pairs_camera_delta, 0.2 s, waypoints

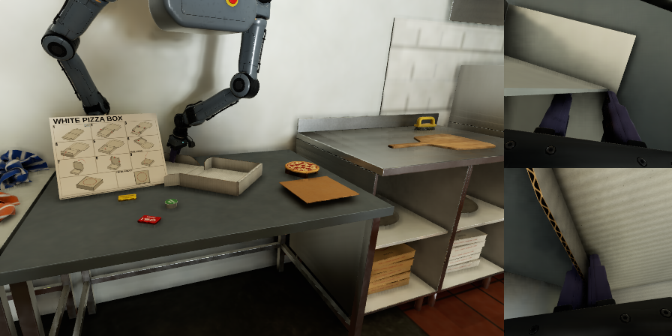R -387 -44 1518, -34 84 43, -43 27 -86, 8. L -663 27 1244, -16 98 -8, -58 -3 81, 40. Base. Camera 461, 2 -95 -31

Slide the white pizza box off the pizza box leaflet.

R: position x=+32 y=+18 z=-26 rotation rx=-0.1 ry=+1.6 rz=+0.1 grip=-8 | L: position x=-1 y=+1 z=-1 rotation rx=-0.1 ry=-0.1 rz=-0.1 grip=-1 | base forward=+0 left=+0 turn_left=+0.0
